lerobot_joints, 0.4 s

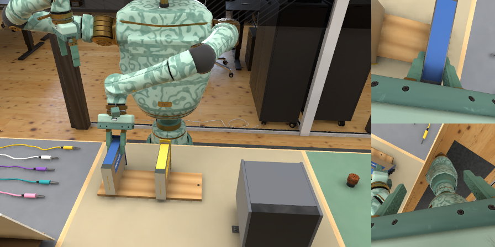R joints 135 74 -88 133 -111 143 -121, 298 -306 354, 0 -1 -100, -76 -64 0, 110. L joints 102 -13 -111 80 -138 86 -104, 499 -130 111, 50 0 -87, -2 -100 0, 32. Torso joints 357. Base. Camera 1268 129 757, -82 -3 -56, -4 100 1
{"right_j1.pos": 135.3, "right_j2.pos": 74.3, "right_j3.pos": -88.4, "right_j4.pos": 132.7, "right_j5.pos": -111.0, "right_j6.pos": 142.7, "right_j7.pos": -121.3, "right_grip.pos": 100, "left_j1.pos": 101.7, "left_j2.pos": -13.4, "left_j3.pos": -111.2, "left_j4.pos": 80.5, "left_j5.pos": -137.5, "left_j6.pos": 85.8, "left_j7.pos": -103.9, "left_grip.pos": 29, "t1.pos": 357.3, "forward.pos": 0.0, "left.pos": 0.0, "turn_left.pos": 0.0}

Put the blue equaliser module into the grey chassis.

{"right_j1.pos": 135.3, "right_j2.pos": 74.2, "right_j3.pos": -88.3, "right_j4.pos": 132.7, "right_j5.pos": -110.9, "right_j6.pos": 142.6, "right_j7.pos": -121.1, "right_grip.pos": 100, "left_j1.pos": 112.2, "left_j2.pos": -9.5, "left_j3.pos": -104.4, "left_j4.pos": 86.3, "left_j5.pos": -132.5, "left_j6.pos": 92.4, "left_j7.pos": -109.0, "left_grip.pos": 20, "t1.pos": 357.5, "forward.pos": 0.2, "left.pos": 0.0, "turn_left.pos": 0.0}
